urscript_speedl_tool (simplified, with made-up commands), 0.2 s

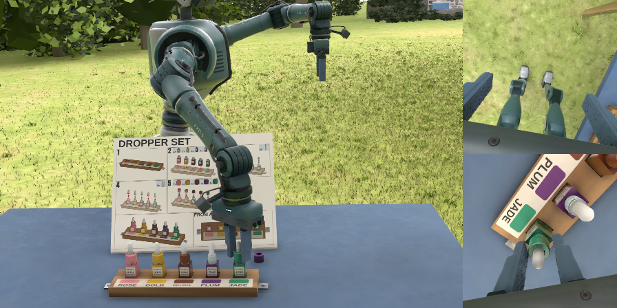R -7 539 1204, 0 100 0, -73 0 68, 31. L 288 262 1994, 0 100 0, -7 0 -100, 110. Base. Camera 612, -1 25 97, 100 4 0

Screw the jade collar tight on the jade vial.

right: speedl(in_tool([0.000, 0.000, 0.000, 0.00, 0.00, -2.16]), a=5)
right: rq_move(183)
left: speedl(in_tool([0.000, 0.000, 0.000, 0.00, 0.00, 0.00]), a=5)
left: rq_move(0)
set_base([0.000, 0.000, 0.00])
